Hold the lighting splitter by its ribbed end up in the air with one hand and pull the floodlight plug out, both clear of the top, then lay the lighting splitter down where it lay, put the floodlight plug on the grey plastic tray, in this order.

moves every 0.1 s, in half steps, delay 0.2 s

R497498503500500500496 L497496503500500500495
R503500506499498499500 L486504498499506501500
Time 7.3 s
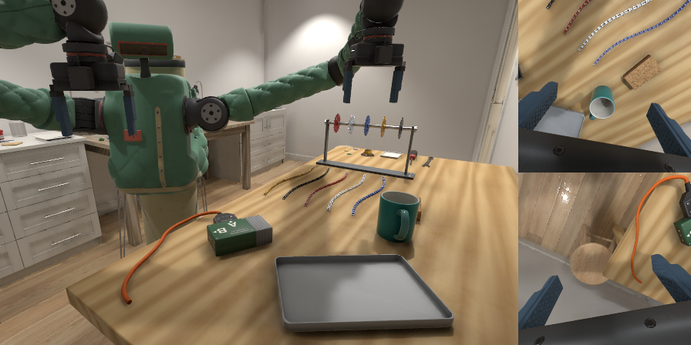C518 R421527387500600500599500511110e297492396 L568514427500600500599500511110e580490550

R513504509496498499492 L471516490496514502490
R526508516493496499500 L455528480496524502500
R535512521491494497495 L441536472494532503500
R541516527490492496500 L431542468493536504500
R545518531487492496496 L428544469492538506500
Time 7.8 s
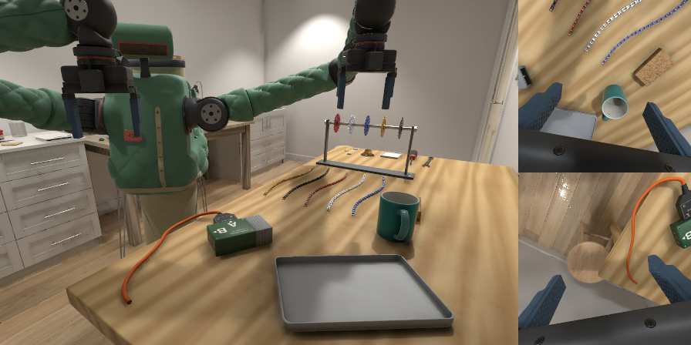C518 R427529390501600496599500514097e301491395 L560520423498600497600502495100e581492546

R546516530487492496500 L431542471490538505500
R548516531487490496496e549498491 L432542470492538503500
R549518532486490495500e551496493 L428544469493538504500
R548518531486490495496e552498494 L428544469492538506500
R549518529487492496500 L428544469492538506500
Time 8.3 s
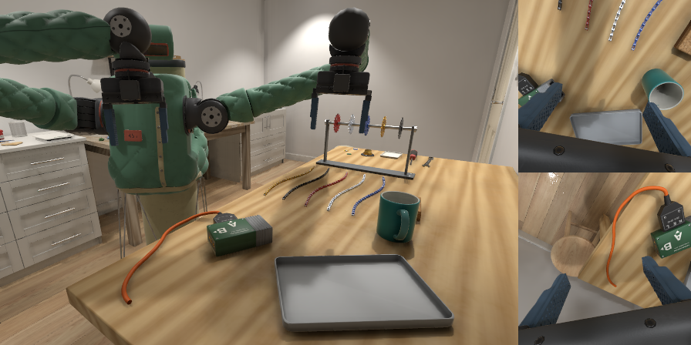C518 R440535397505599484597499522089e312490393 L542532414493599493592504462100e581491539

R549518529487492496496 L431542468490536505500
R549516529487490496500 L430542467490536505500
R548516531488490495495 L431544468492538506500
R548516531488490495500 L428542469493538504500
R548518531487492496496 L428544469492538506500
